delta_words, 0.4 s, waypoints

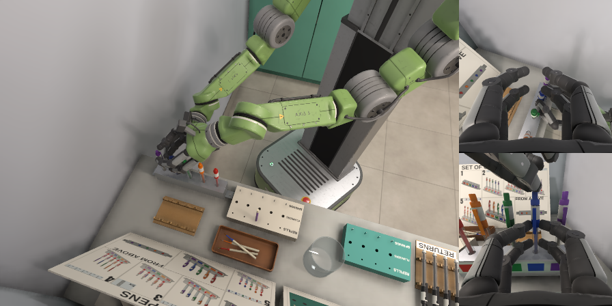R -168 748 409, -31 1 -95, -95 0 31, 7, tips 18 -11 146, 18 12 146, -18 11 147, -18 -11 146. L -174 655 387, -84 55 -1, -3 -2 100, 20, tips 18 18 147, 18 -18 147, -18 -18 147, -18 18 147. Base. Camera 833, -1 86 51, 100 2 0

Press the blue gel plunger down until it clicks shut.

R right 0 close 7t500518491i501476488m501480491r501519491 L down 15 near 1 tipaway 0 close 1t500500500i500500500m500500500r500500500
